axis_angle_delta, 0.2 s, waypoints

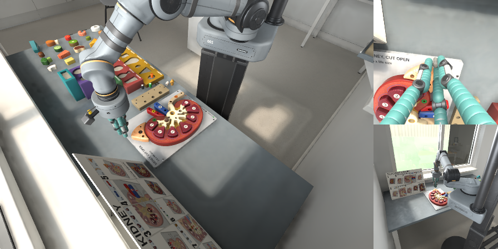R 569 -191 47, 0 1 -100, 49 -87 -1, 13. Base. Camera 850 178 653, -56 -22 -80, -43 90 4

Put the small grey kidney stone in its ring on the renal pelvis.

position: -2.1 1.5 3.8; rotation: 0.07 0.99 -0.12 0.2; gripper: 0.8
base: 0.0 0.0 0.0
